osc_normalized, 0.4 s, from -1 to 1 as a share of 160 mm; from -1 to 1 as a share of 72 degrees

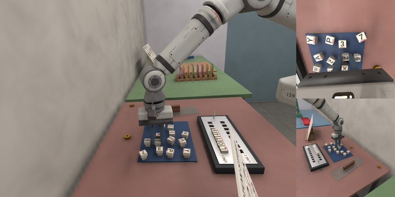R 729 -93 35, 0 0 -100, 94 -34 0, 21. Base. Camera 894 394 397, -27 -89 -37, -94 32 -9

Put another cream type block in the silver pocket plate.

[0.003, -0.001, 0.026, 0.000, 0.000, 0.000, 0.99, 0.000, 0.000, 0.000]
